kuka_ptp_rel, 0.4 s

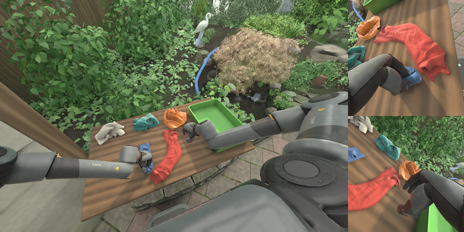R joints 50 84 -98 125 5 -41 97, 469 -239 133, -1 0 -100, 100 9 -1, 45, tips 16 16 124, 26 77 125, 6 78 125, -15 78 121. L joints 72 43 -118 108 37 -35 59, 415 52 35, -20 26 -94, -58 74 33, 4, tips 17 -39 122, 25 -59 124, 6 -59 124, -13 -56 121. Torso joints 772. Base. Camera 125 -26 747, 64 -23 -73, -33 -94 0

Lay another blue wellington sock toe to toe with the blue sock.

R: PTP_REL {A1 0.03, A2 -0.02, A3 -0.01, A4 0.14, A5 0.00, A6 -0.19, A7 -0.01}
R: GRIP(45.1)
L: PTP_REL {A1 6.81, A2 -6.51, A3 0.92, A4 -3.96, A5 23.29, A6 -6.86, A7 -3.79}
L: GRIP(0.0)
L: SET_ring({ring_x 0.1, ring_y 1.1, ring_z 0.2})
